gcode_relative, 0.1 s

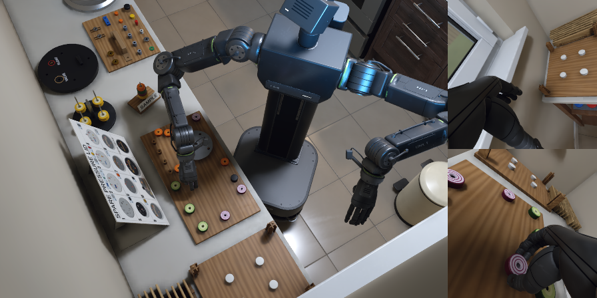R 461 -253 33, 0 0 -100, 87 49 0, 28, tips 13 19 105, 20 60 105, 5 60 105, -8 34 51, -17 33 46. L 483 278 316, 0 0 -100, -100 0 0, 81, tips 13 10 103, 18 -89 104, 3 -90 105, -11 -90 102, -24 -88 86. Base. Camera 1041 46 1515, -45 -14 -88, -33 94 2

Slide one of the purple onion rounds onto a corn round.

T1 G91 G1 X-4.6 Y-19.2 Z10.5 A-0.1 B-0.1 C-2.7 S13.3
